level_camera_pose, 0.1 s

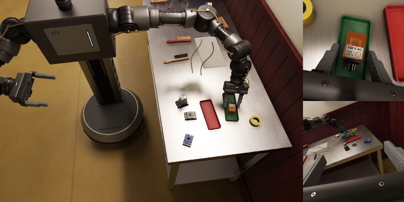R -423 675 471, 99 15 -3, -4 7 -100, 110. L 380 981 567, -8 82 -57, -99 0 13, 54. Camera 1866, -3 85 52, 100 4 0
R394669368599515497496507400110 L595745392492582443401500513054

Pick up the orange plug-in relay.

hold
